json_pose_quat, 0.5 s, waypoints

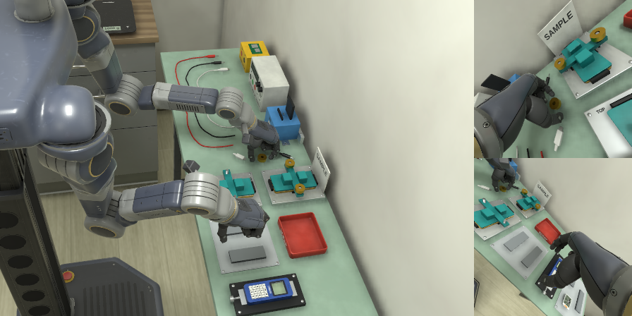R 398 -230 1001, 0 0 -100, 97 26 0, 62, tips 15 8 124, 23 85 125, 7 85 125, -10 40 66, -22 39 60. L 561 111 865, 0 0 -100, -100 0 0, 26, tips 15 -18 125, 15 -75 126, 6 -43 74, -10 -40 66, -22 -39 60. Base. Camera 154 -872 1957, 22 66 -72, 97 -22 9
{"right": {"position": [0.398, -0.230, 1.001], "rotation": [0.000, 0.608, 0.794, 0.000], "gripper": 0.062, "thumb": [0.015, 0.008, 0.124], "index": [0.023, 0.085, 0.125], "middle": [0.007, 0.085, 0.125], "ring": [-0.010, 0.040, 0.066], "little": [-0.022, 0.039, 0.060]}, "left": {"position": [0.561, 0.111, 0.865], "rotation": [0.000, -0.708, 0.706, 0.002], "gripper": 0.026, "thumb": [0.015, -0.018, 0.125], "index": [0.015, -0.075, 0.126], "middle": [0.006, -0.043, 0.074], "ring": [-0.010, -0.040, 0.066], "little": [-0.022, -0.039, 0.060]}, "base": [0.000, 0.000, 0.000]}

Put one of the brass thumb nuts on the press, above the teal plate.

{"right": {"position": [0.399, -0.230, 1.002], "ring": [-0.010, 0.041, 0.065], "little": [-0.021, 0.039, 0.060]}, "left": {"position": [0.560, 0.111, 0.864], "rotation": [-0.001, -0.709, 0.706, 0.000], "gripper": 0.011, "thumb": [0.015, -0.029, 0.125], "index": [0.015, -0.064, 0.126], "middle": [0.006, -0.044, 0.073], "ring": [-0.010, -0.041, 0.066], "little": [-0.021, -0.039, 0.060]}}
